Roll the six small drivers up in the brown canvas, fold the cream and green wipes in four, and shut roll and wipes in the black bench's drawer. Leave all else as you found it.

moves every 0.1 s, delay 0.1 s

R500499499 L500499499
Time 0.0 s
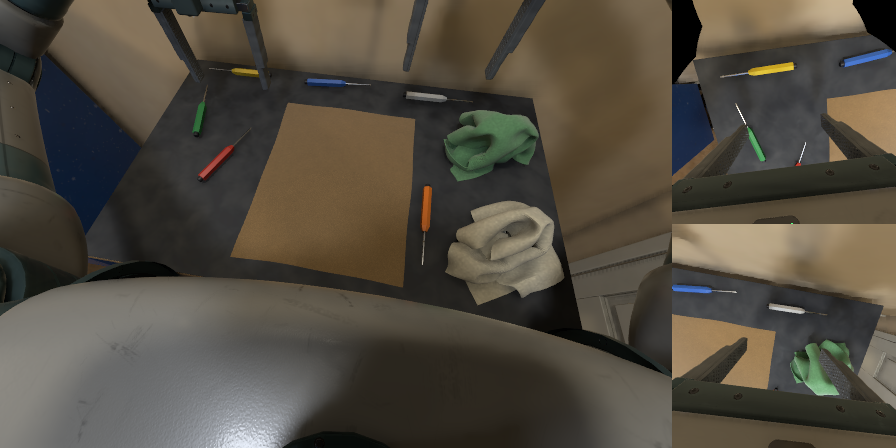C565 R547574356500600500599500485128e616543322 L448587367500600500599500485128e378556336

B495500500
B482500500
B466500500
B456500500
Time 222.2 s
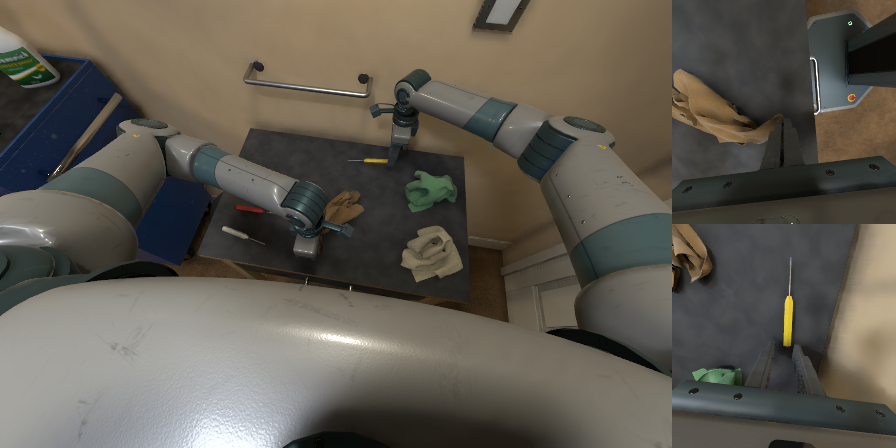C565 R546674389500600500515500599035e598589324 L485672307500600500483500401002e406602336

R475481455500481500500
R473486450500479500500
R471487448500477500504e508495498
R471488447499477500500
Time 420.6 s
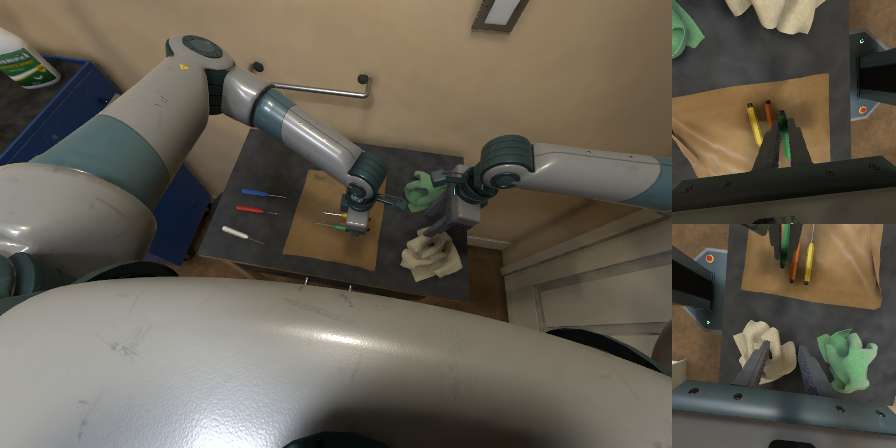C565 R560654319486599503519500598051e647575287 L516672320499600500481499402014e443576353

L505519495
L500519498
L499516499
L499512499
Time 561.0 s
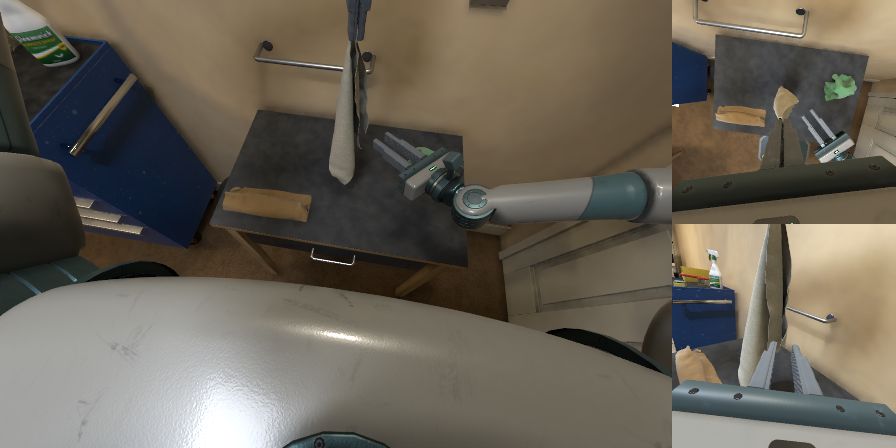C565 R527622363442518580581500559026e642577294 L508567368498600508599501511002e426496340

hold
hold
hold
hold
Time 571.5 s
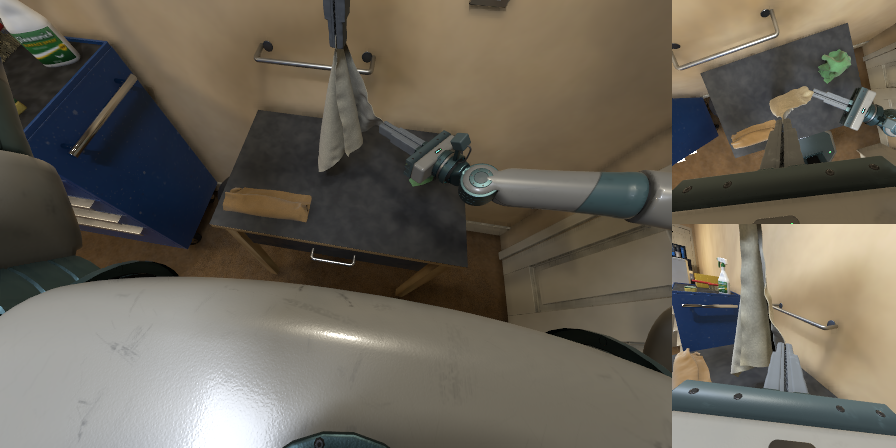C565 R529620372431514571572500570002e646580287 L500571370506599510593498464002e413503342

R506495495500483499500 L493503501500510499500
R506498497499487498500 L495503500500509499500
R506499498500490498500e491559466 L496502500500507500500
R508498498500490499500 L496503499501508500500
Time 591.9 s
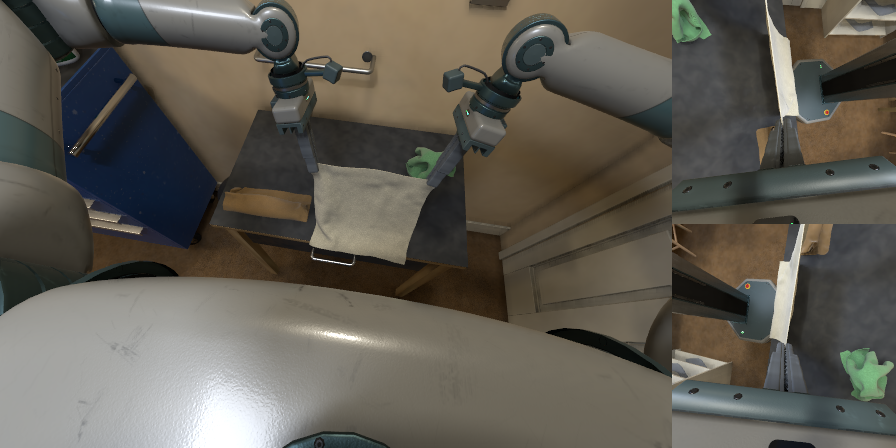C565 R554623333477595480515524596002e640565300 L487625343516595474485476404002e394547345

R506521540508500498500 L506521540508500500500
R507523539508500498500 L505523538508500500500
R507524538508500497500e494509505 L505523538508500500500e514510506
R506524537507500497500 L505524537508500500500e515509506
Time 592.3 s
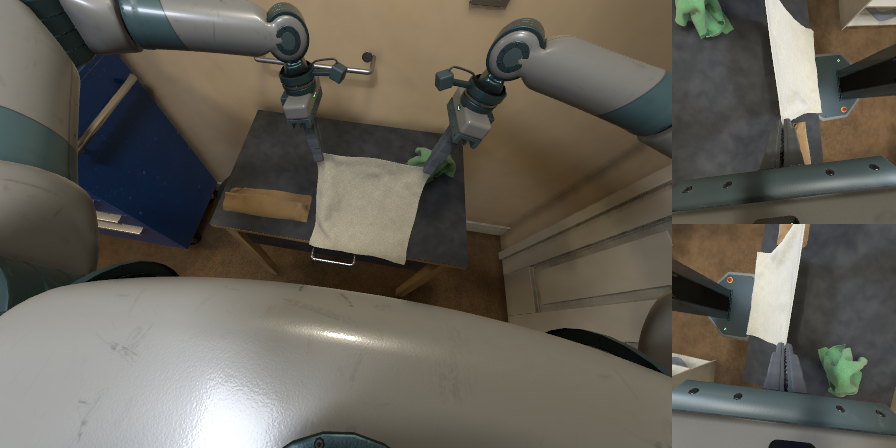C565 R556631347479597487515516598002e637568303 L489632357516597481485484402002e398551347

R506524536507500497500 L505524536508500500500
R505524534507500498500 L505524534507500499500
R505524532507500499500 L504523532507500499500
R505523529506500499500 L504522529506500499500
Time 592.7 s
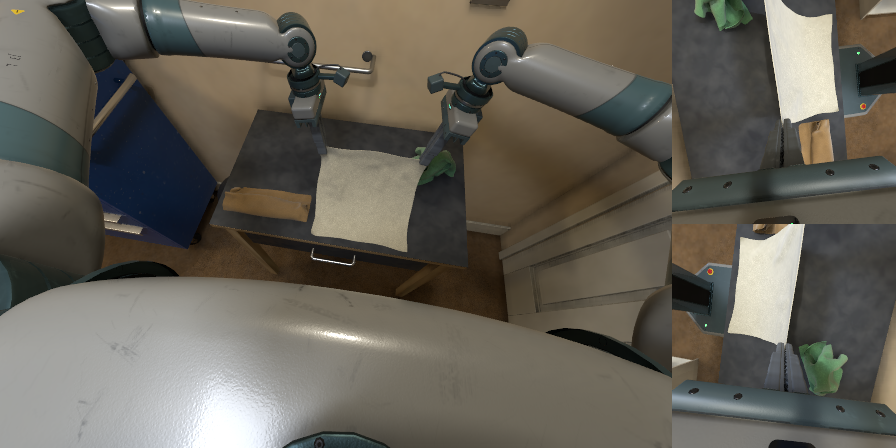C565 R558639359482598494515508598002e633571306 L491640370516598489485492402002e402554349

R504520525506500499500 L503519525506500499500
R504516521505501499500 L503515521
R502511514 L502511514504500500500
R502507509502500499500 L501507509
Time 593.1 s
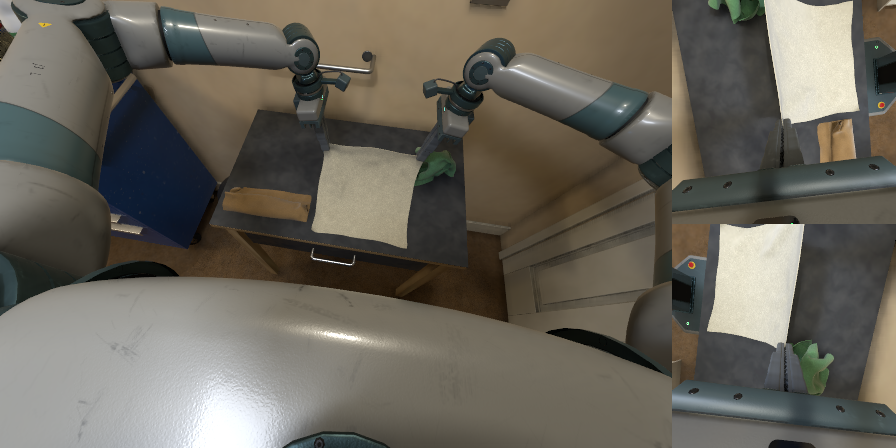C565 R560647369483599501515502599002e630575308 L492648379517598495485498401002e406559350

L500503505
hold
R500499500501500500500
hold
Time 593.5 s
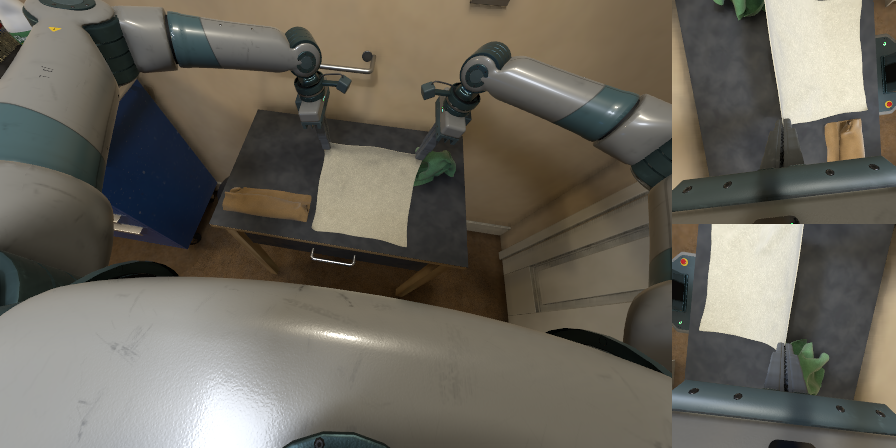C565 R560648371483599502515501599002e630575308 L493650381517599497485499401002e406559350

R500499499
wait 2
R500499498 L499499498
R499498496 L499498496
R499497493501500500500 L499497493501500500500
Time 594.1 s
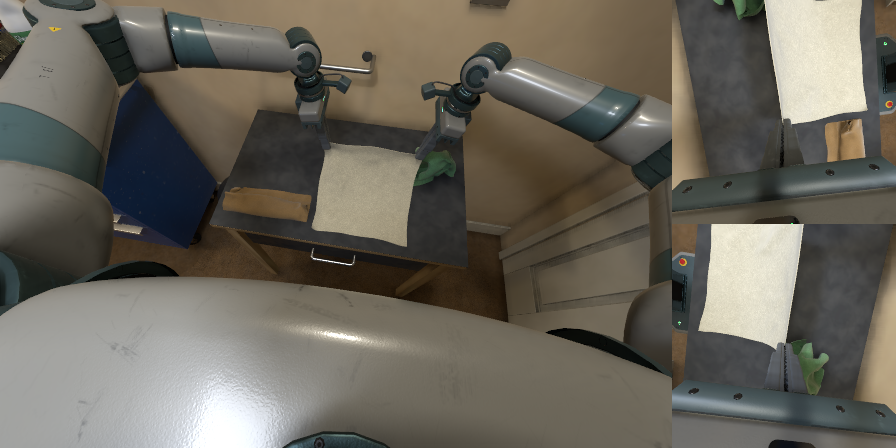C565 R560648371483599503515500599002e630575308 L493650381517599497485500401002e406559350

R498496490 L498496490
R497496486502500500500 L497496487502500499500
R496495483502500499500 L497495483502500499500
R496495481502500499500 L496495481502500499500e491495497
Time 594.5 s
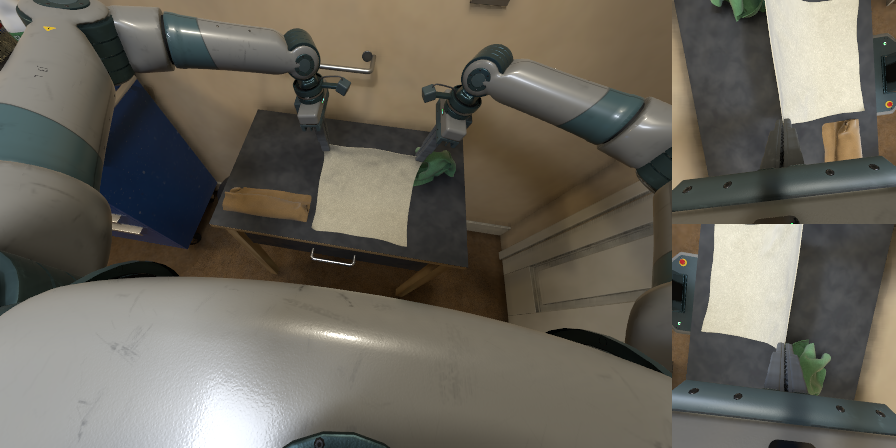C565 R559647368483598504515498599002e632575306 L492649378517599498485501401002e403559349

R496495480503500499500 L496494480503500500500
R496497477504500499500 L496497478505500500500
R496499476507500498500 L497500477507500500500
R496501474508500498500 L497501476508500500500
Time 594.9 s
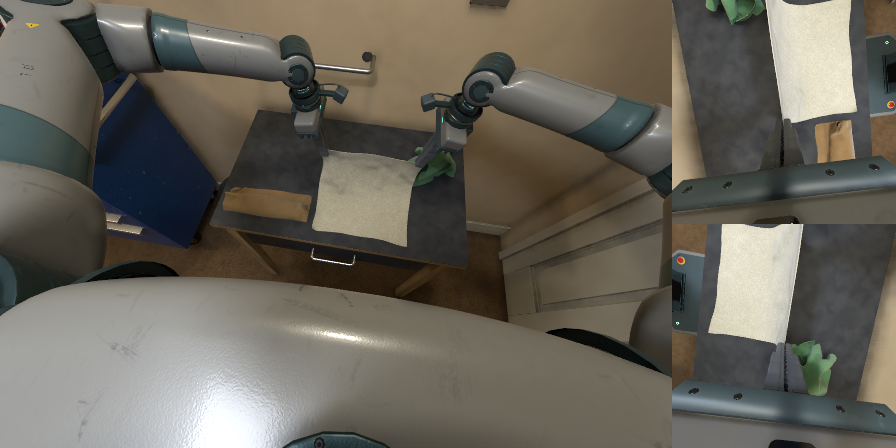C565 R558646361485598508515494599002e636575302 L491648372517598503485506401002e400557348

R496502474509500498500 L496501476509500499500
R496504474509500497500e509504488 L495503476510500500500
R496506474510500497500 L495506475511500500500
R495508473511500497500 L496508474512500499500
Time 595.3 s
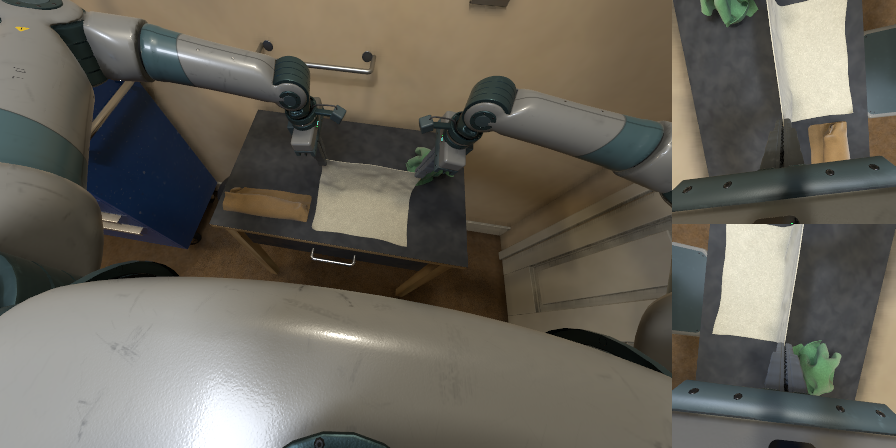C565 R557648353488597519515483597002e639577298 L490649364518597514485517403002e397559346

R496509472513500497500 L496509474513500499500
R495509472513500497500 L496509473513500499500
R495510472514500497500 L496509473514500499500
R496513473514501496500 L496512473514499499500
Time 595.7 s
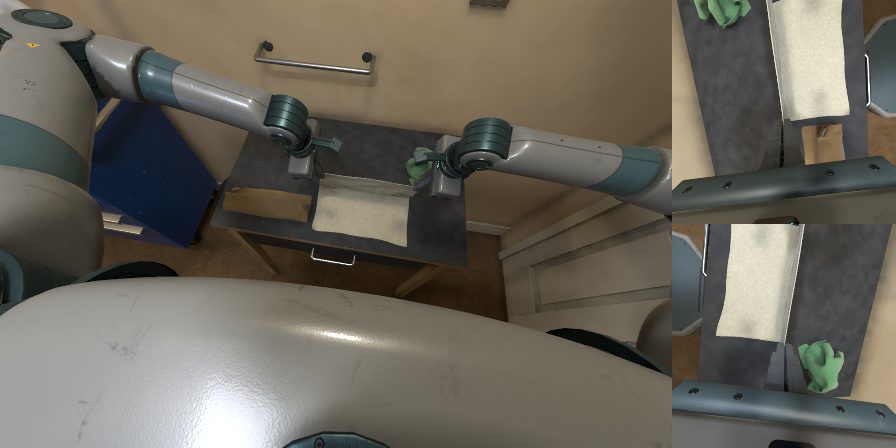C565 R555651344491594533514468594002e641583293 L488652356518594528485531406002e395565345

R495516473514501496500 L496515473515499499500e507533497
R495517472514501495500 L496517473515499499500
R495517473515501495500 L496517474515499499500
R496518473515501496500 L496517475515499500500
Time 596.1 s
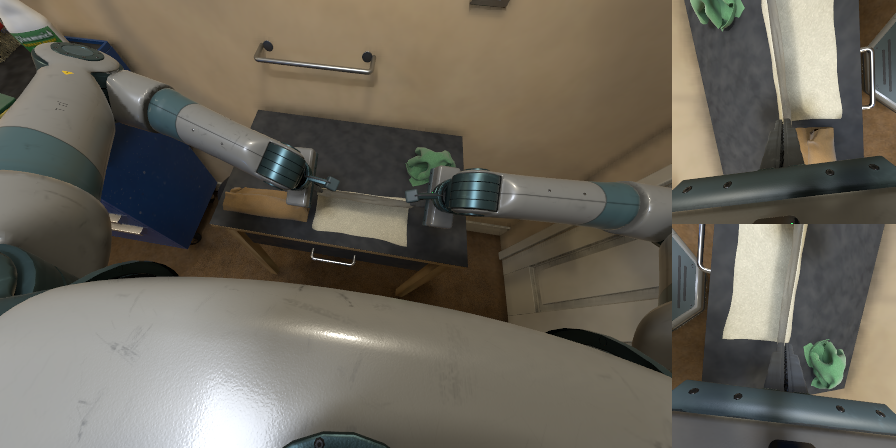C565 R554656335496588548513453587002e640594288 L487657347519588544486547413002e398577344

R496518475514502496500 L496517476515499500500
R496519477513502496500e488534484 L497518478514498500500
R496520479513502496500e487533484 L497519479514498500500
R497520480513501496500e487532482 L497519480513498500500
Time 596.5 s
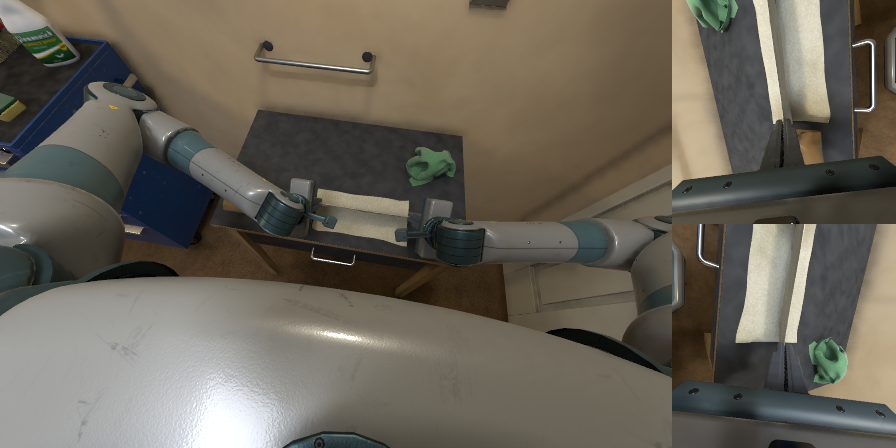C565 R553663327500579561512439578002e636606282 L486664339518579558488561422002e403593340

R497520480513501496500e488531481 L497519481513499499500e511545481
R497518483511501497500e489526483 L497517483511499499500e503543476
R497517486508501497500 L498516486509499500500e496539474
R498516489506501498500 L498514489506499500500e495532475
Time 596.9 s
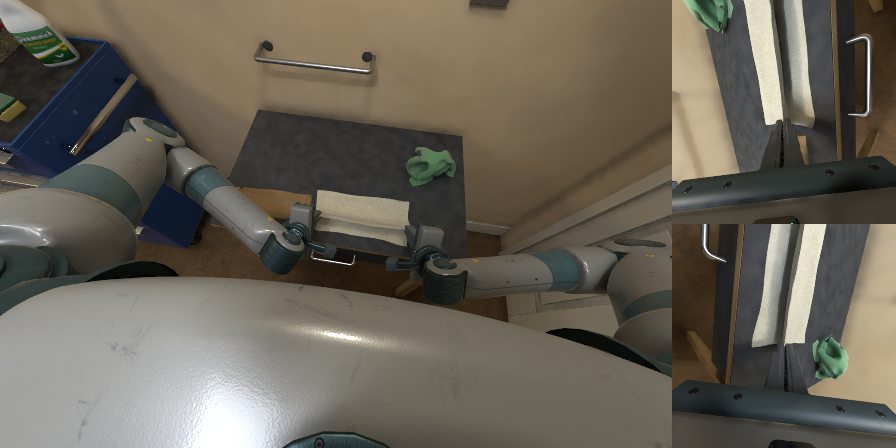C565 R552670321504570572511428569002e632615276 L485670334518570569489571431002e405607333

R498515491505501498500 L498513491505499500500e495526478
R499512493 L498512493504499500500e495521481
R499510494503501499500 L499509494504500500500e495517483
R499507495 L499506496e494513486
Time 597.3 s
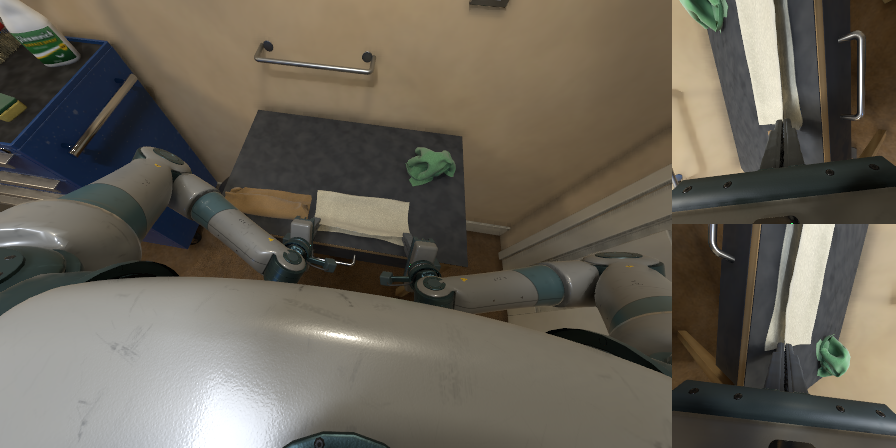C565 R551675319506566575510425565002e630619273 L485675331517566573490575435002e404616326

L499504497502500500500e494510488
R500502498501500500500
hold
R500500499
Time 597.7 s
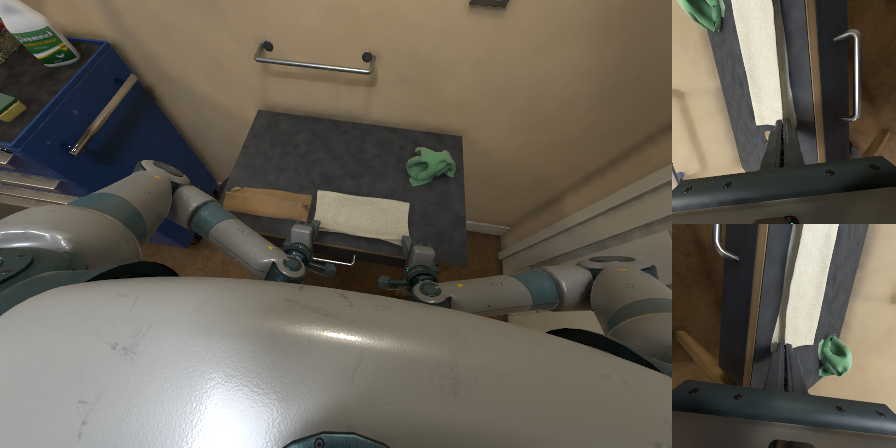C565 R551677318507564576510424564002e630620273 L485676330517565574490576436002e403618323

hold
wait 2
R500498500500500500514 L500499500500500500507
R500497501 L500497501500500500514
R500496502 L500496502
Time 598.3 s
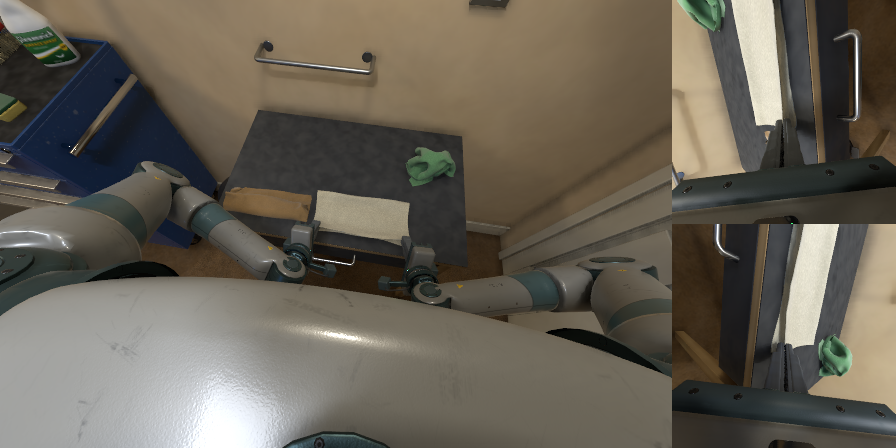C565 R551677318507564576510423564016e630620273 L485676330517565575490576436016e402618323

R500496501 L500496501
R500496497 L499496496
R499497491 L498497491
R499497487 L497497487
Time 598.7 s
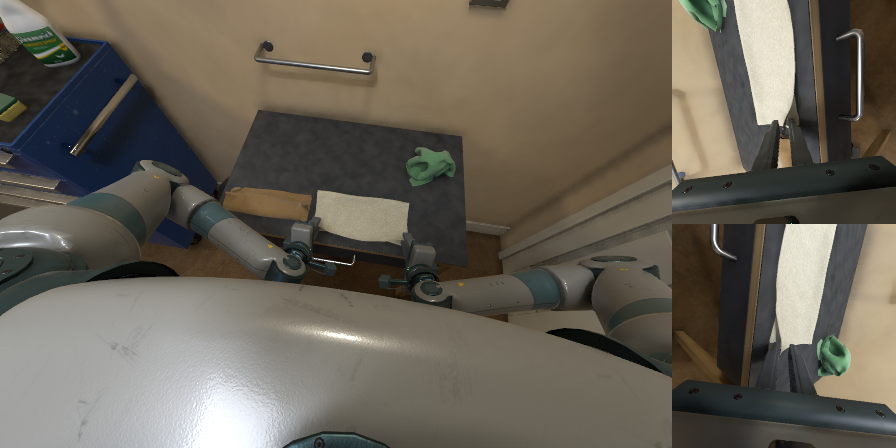C565 R551676318507564576510424564016e630620272 L485675330517565574490576436016e402618323

R498497486 L497497486e496510489
R499497486 L497497486e494512486
R499497487 L496497487e493511485
R499497491496500500500 L497497491496500500500e493503492
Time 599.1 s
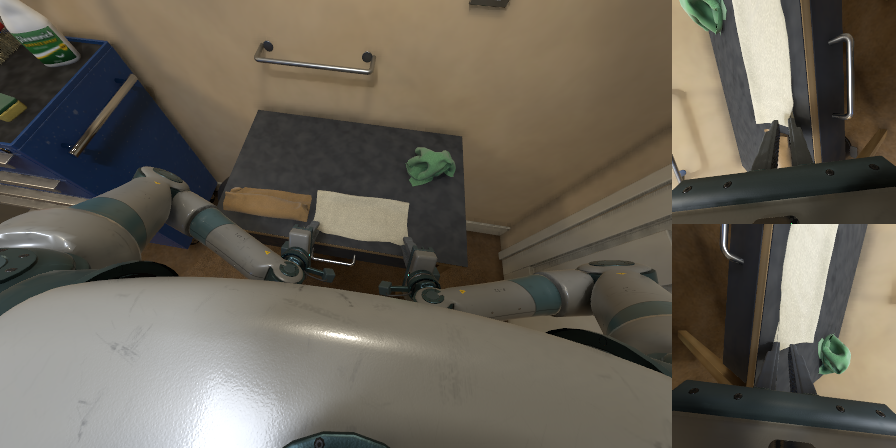C565 R551675314507564576510424564016e630622270 L484674326517565574490576436016e401622319

R500498496491500501504 L497497496492500501504e492494501
R501498501485500503500 L498497501486500502500e491484510
R502497503481500504504 L498496502481500503503
R501496503478499504500 L498495502478500503500
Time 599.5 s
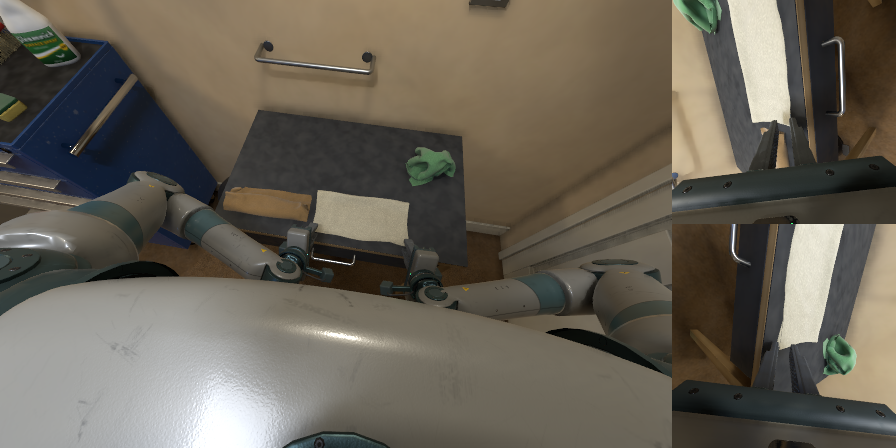C565 R551674313506573568511431572023e632618274 L483674325516573567489569428022e398618321

R501494502477499504503 L497494502477501503504
R502493501477500505500 L497492502477502502500
R503491501477502506504e514465521 L497491503477502502503
R504489502477503507500 L497489504477504502500
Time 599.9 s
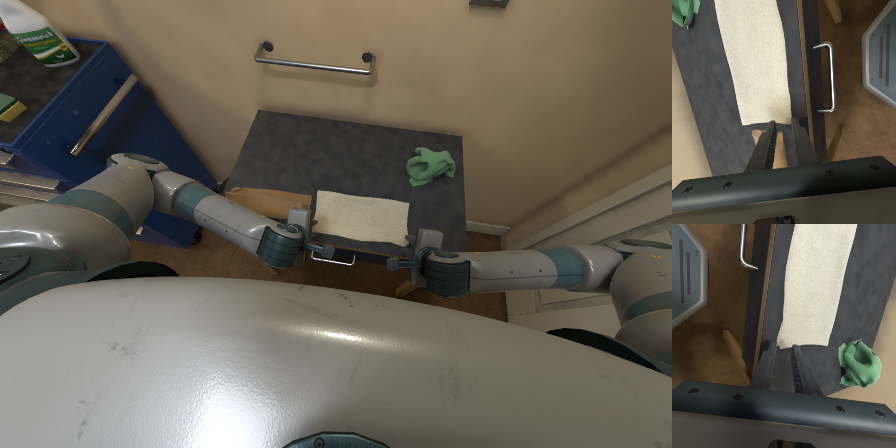C565 R552673313502587550513450586026e635611278 L482673326513586548486550415026e395611325

R505487503477505508504 L496487506477505503505
R506486504478506508500 L496485508477507503500e487455520
R506484503478507509504 L496483509477508502504
R506483504478508509500 L496481510478508501500
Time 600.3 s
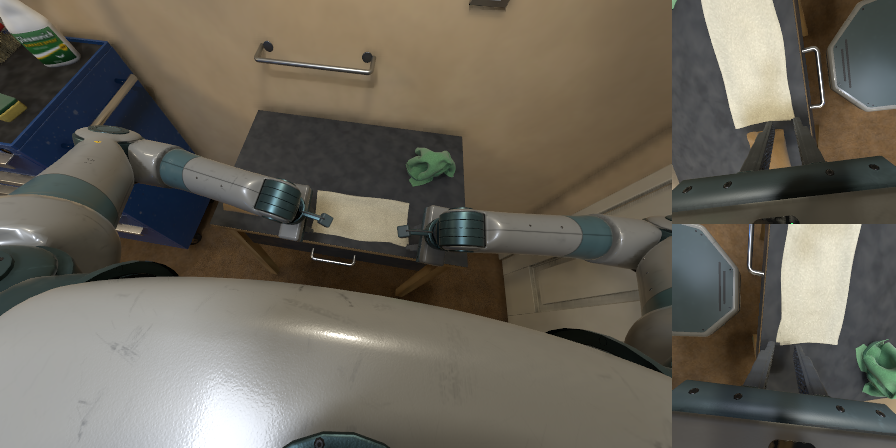C565 R554670315496597526521476595034e640599284 L481669328512596523480525405034e390598331

R506483504479508509500 L495481509479508501500
R504485503483506508500 L496483508482507501500
R503488502487505506500 L497487505486505501500
R501492500 L499492503492503500500
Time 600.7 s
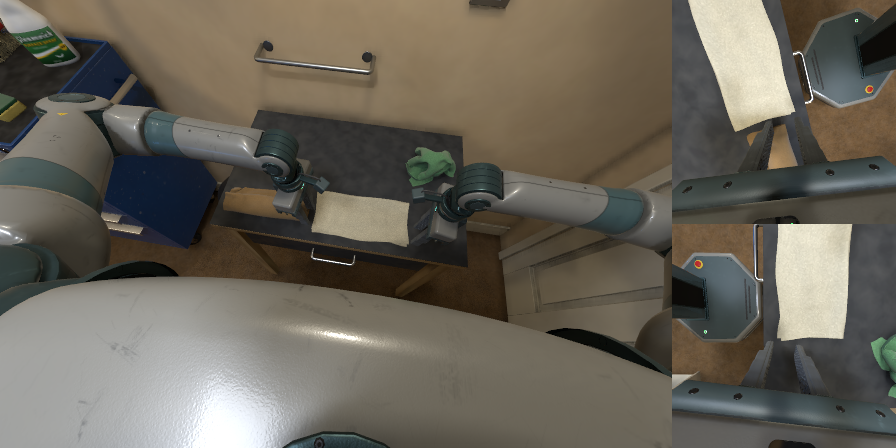C565 R556665316488599503530501595038e643590285 L479663331512599498471502404038e388585335

R501496500496501501503 L499496501496501500503
hold
R500499499500500500500 L499499499
hold
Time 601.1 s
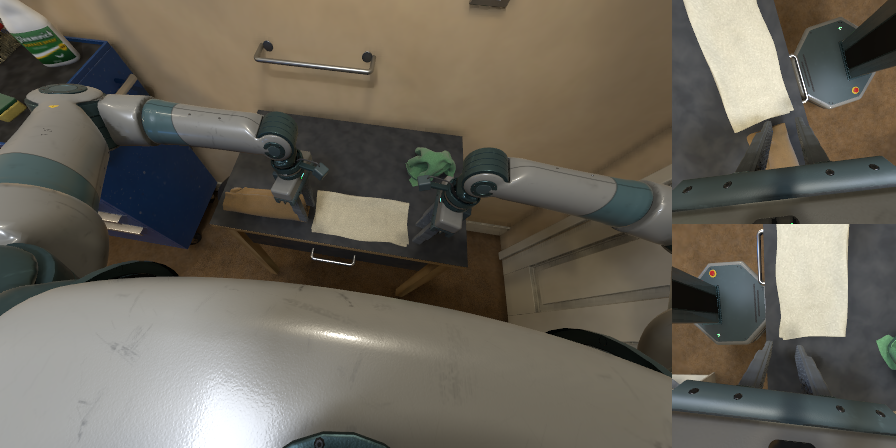C565 R556663316485599496532509594041e644589285 L479661332511599490468494405041e387583336

hold
hold
hold
R497500499500504500500 L503499502500504500500
R493500500500508500500 L507499505501508500500
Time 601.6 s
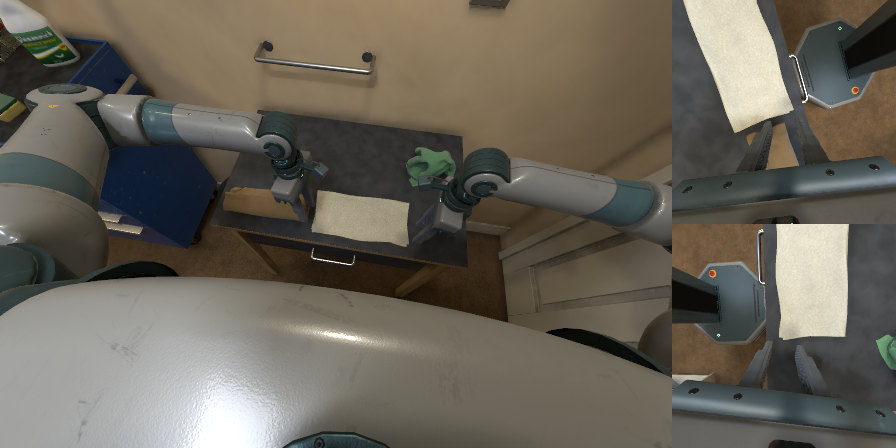C565 R556663317485599497532508594041e644589285 L479661332511599490468494405041e388583336

R489500501501512499500 L513499509501513499500
R486500503502516499503 L517500512501516499503
R484500503502518499500 L519500514501518499500
R484500503502519499500 L520499515501519499500
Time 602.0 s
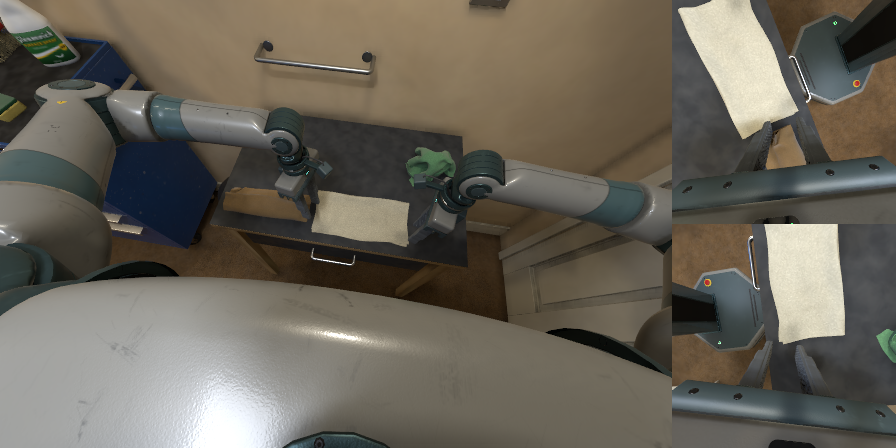C565 R553663317485599499543507590044e642591287 L483661335511599490457495410044e391582339

R484500502501519499500 L520499516501519499500
R484500503502519498503 L520499516502519499500
R484500503502519498500 L519499515502519499500
R484500503502519498500 L519499515502520499504
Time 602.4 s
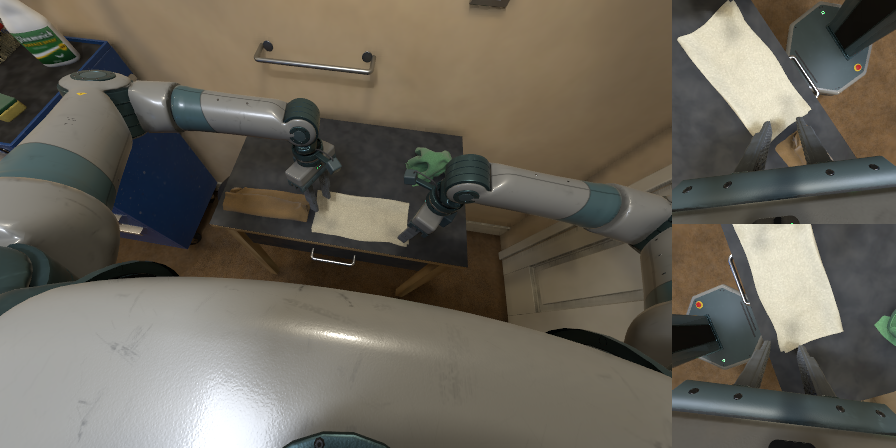C565 R548663318487599504563505578047e637596289 L489661341509599488438496422044e400581343

R484500502502519499500 L520499515501520499500
R484501503502519499500 L520499515501519499504e525494511
R483501503501519499500e480513512 L520500514501519499500e525494510
R483502503501519499503e478514512 L520501513502519499500
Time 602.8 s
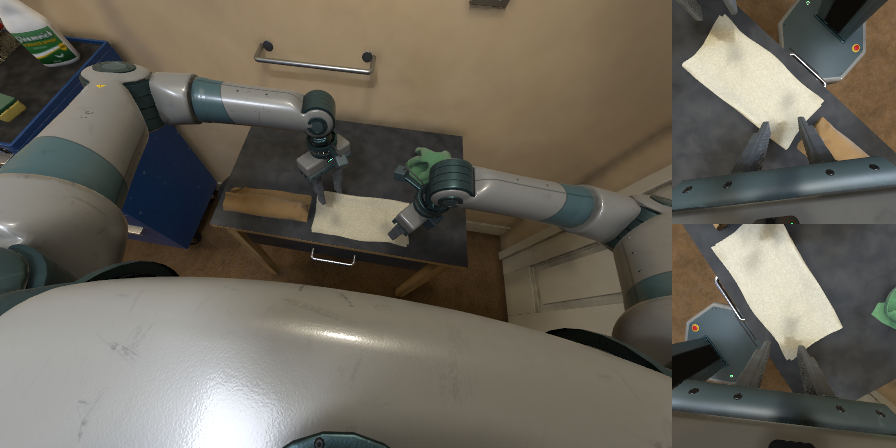C565 R543663319490599509579502562047e631601293 L496661346507599488421498438049e408580347

R482502503501520499500e476514513 L520503511502519499500
R480504503500520499500 L521504509502519499500
R479504504500519499500 L521505507502519499500
R478505504499519499500 L521507506502519500500
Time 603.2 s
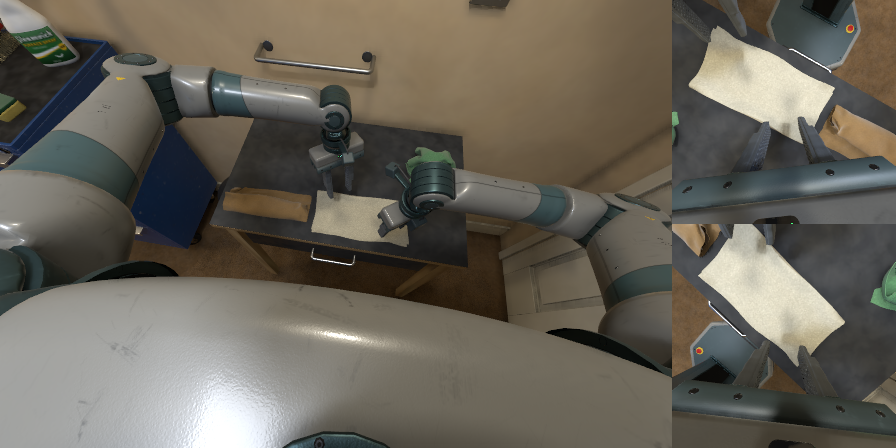C565 R536665321494599511592501539050e621607298 L504663350505599488408500460049e419579350

R477506504499519499500 L522508504502519500500
R477507505499519499500 L522509503502519500500
R477507505499519500500 L522509502502520500500
R476507504498519500500 L522510502502520500500
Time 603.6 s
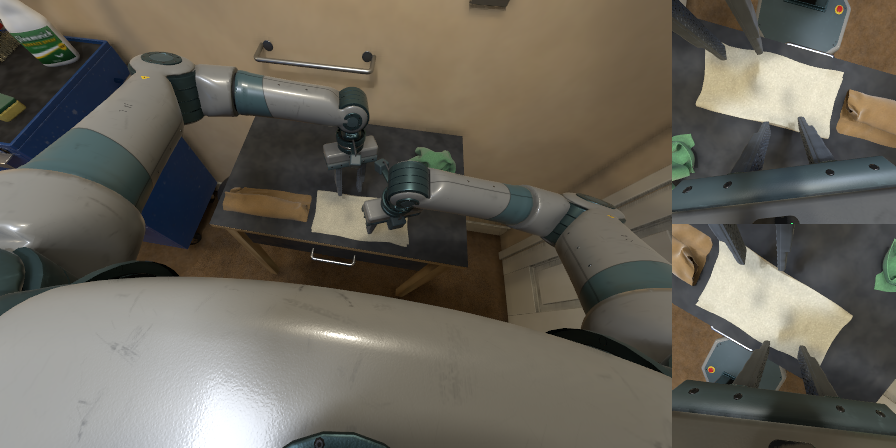C565 R528667323498599511598500518050e611614301 L511666352502599489402500482049e429580351

R476507504498519500500e472508511 L523510502502519500500
R477508504498518500500e475501515 L522511502502518500500
R482512504499515500500e481500511 L517514502502515500500
R487516503500511500500 L512517501502511500500
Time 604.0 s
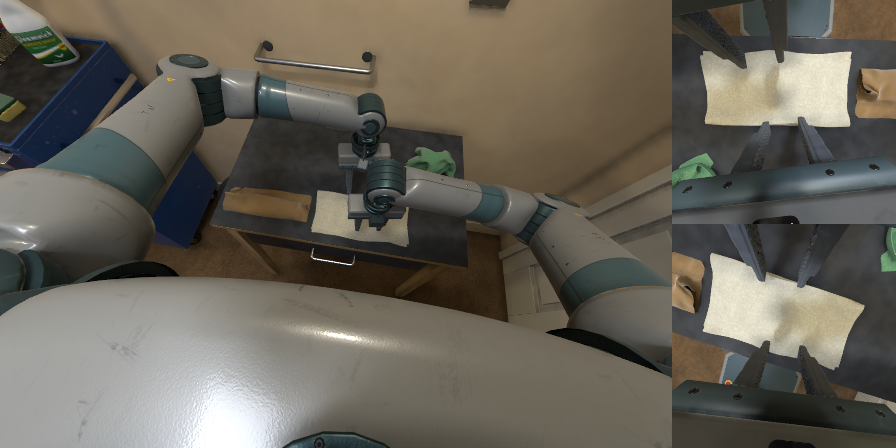C565 R521670324500600509600500496050e602616305 L519670353499600490400500504049e438582352

R492519501500506500500 L507519500
R496520500 L503520499
R499517499 L501517499
R500513499 L500513499
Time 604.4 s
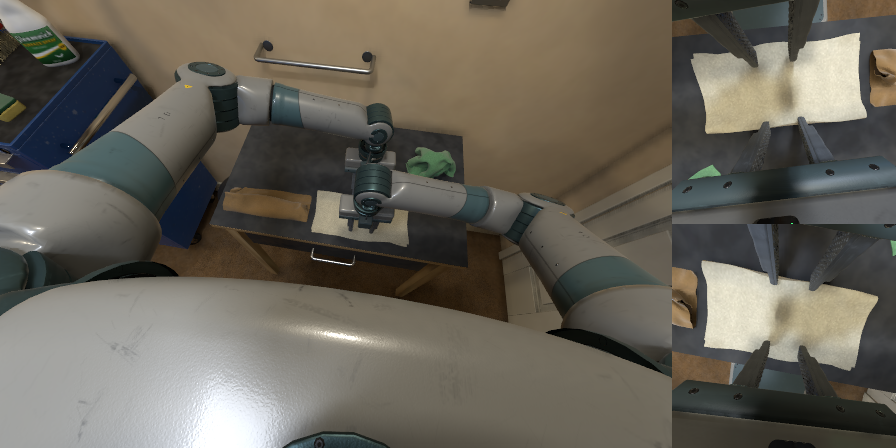C565 R518676325501600508599500489050e600618304 L521675353499600491401500512049e441584351

L500507500
hold
hold
L499500499
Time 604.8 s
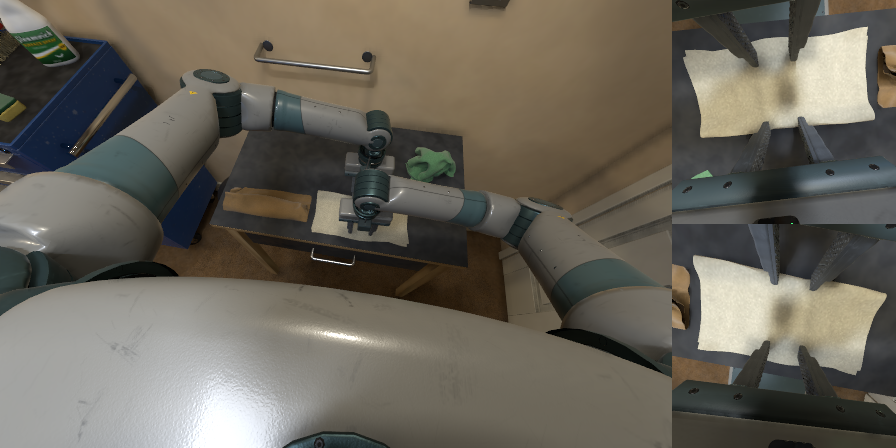C565 R518679325501600508599500489050e600619303 L521679354499600492401500511049e442587350

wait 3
R499500499
L500500499
R499501499 L500502499
L500504499
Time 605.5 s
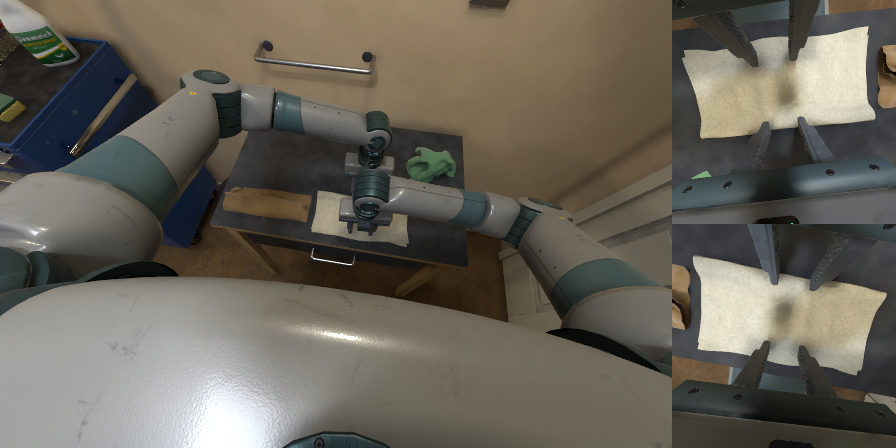C565 R518679325501600508599500489050e600619303 L521679354499600492401500511049e441587350

L499505499
R500500499 L499505499
R500501500
hold
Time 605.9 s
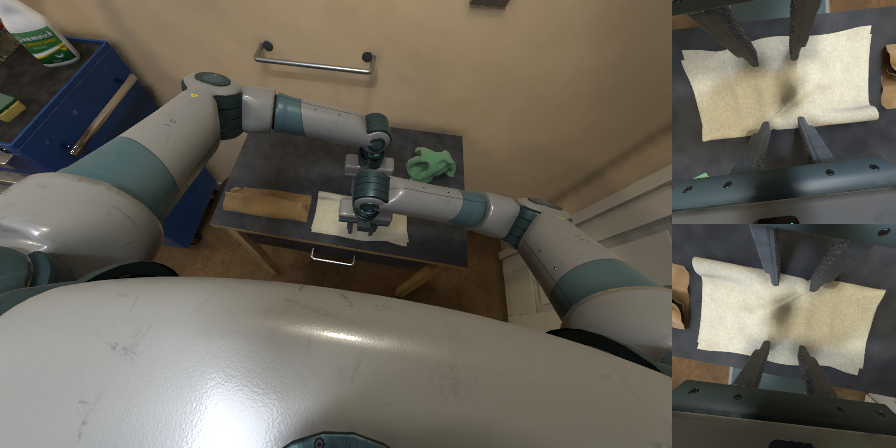C565 R518680325501600508599500489050e600620303 L522681354499600491401500511049e442588350

L499502499
R500501499
L499503499
hold
R500501499500500500497 L499503499500500500497
hold
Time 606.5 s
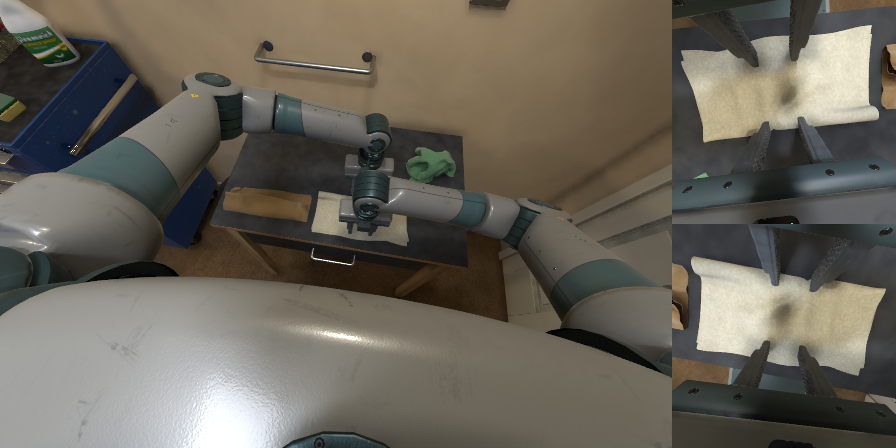C565 R518680325501600508599500489050e600620303 L522681354499600492401500511049e442588350

hold
R500501500
R500502500500500500494 L499503499500500500494
hold
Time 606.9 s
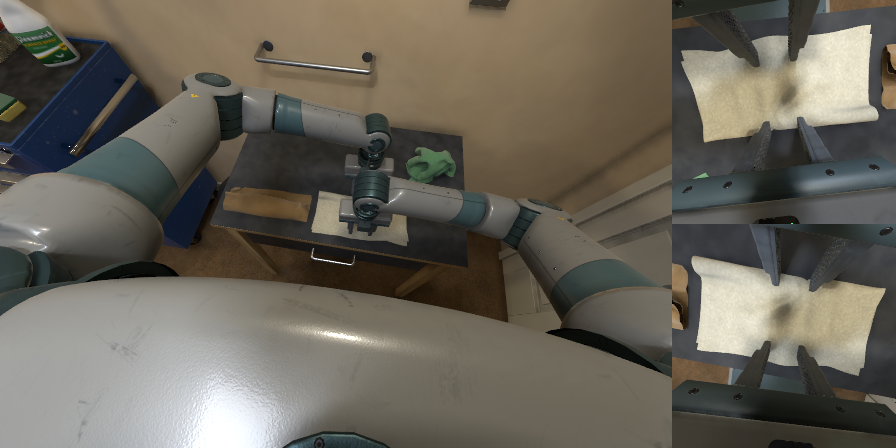C565 R518680325501600508599500489047e600620303 L522681354499600492401500511047e442588350

R500501499500500500494 L499503499500500500494
hold
R500501499500500500494 L498503499500500501493
hold
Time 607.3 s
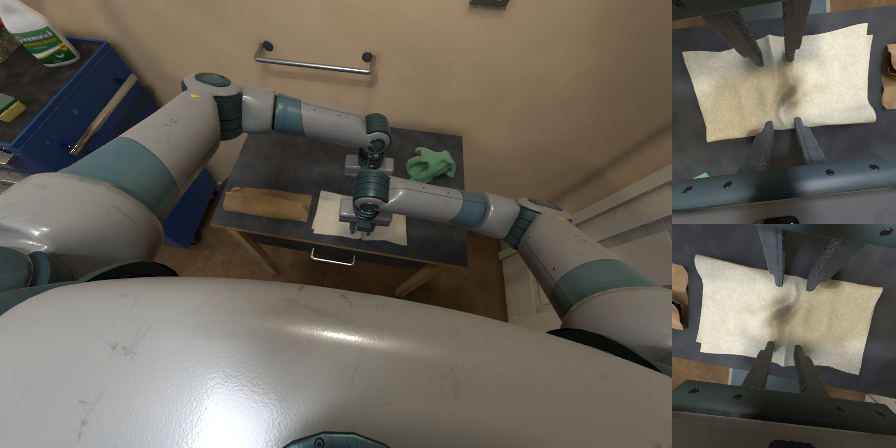C565 R518680325501600508599500489030e600620303 L522681354500600492401500511031e442588350

R500501499500500500494 L498503499500500501494
hold
R500502500500500500495 L498503499500500500493
hold
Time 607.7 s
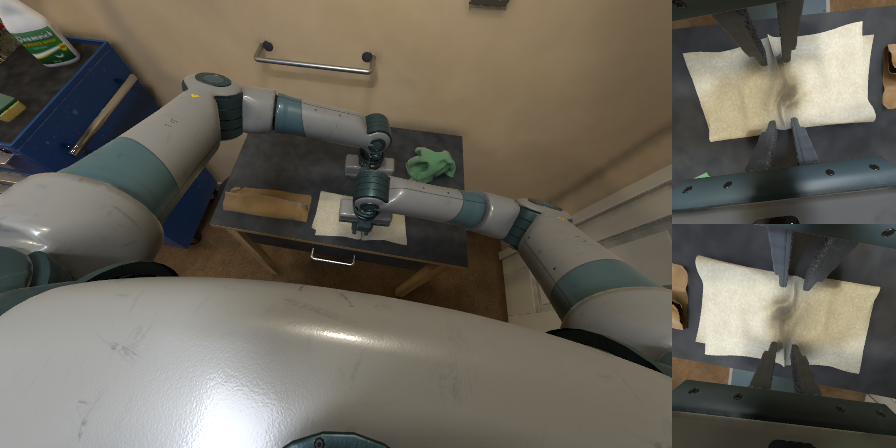C565 R518680325501600508599500489025e600620303 L522681354499600492401500511026e442588350

R500501499500500500494 L497503500500500501494
hold
R500501499501500500495 L497503500500500501494
hold
